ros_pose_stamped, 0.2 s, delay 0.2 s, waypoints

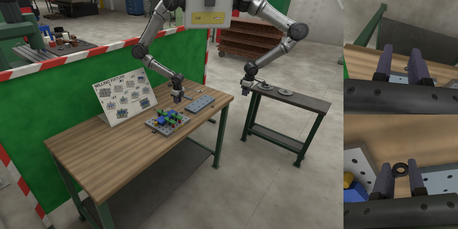R 193 -194 950, 0 0 -100, -73 68 0, 25. L 249 279 1040, 0 0 -100, 79 -62 0, 28. Base. Camera 1514 -259 1739, -82 1 -57, 2 100 -1
right_pose: {position: {x: 0.1929, y: -0.1939, z: 0.9495}, orientation: {x: 0.399, y: -0.917, z: 0.002, w: 0.001}}
right_gripper: {position: 0.0254}
left_pose: {position: {x: 0.2493, y: 0.2794, z: 1.0397}, orientation: {x: -0.899, y: -0.439, z: 0.001, w: 0.001}}
left_gripper: {position: 0.0280}
base: {forward: 0.0000, left: 0.0000, turn_left: 0.000}

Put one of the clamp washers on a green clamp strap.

right_pose: {position: {x: 0.2903, y: -0.2186, z: 0.9748}, orientation: {x: 0.400, y: -0.917, z: -0.001, w: 0.000}}
right_gripper: {position: 0.0012}
left_pose: {position: {x: 0.2497, y: 0.2797, z: 1.0391}, orientation: {x: -0.899, y: -0.439, z: -0.002, w: -0.003}}
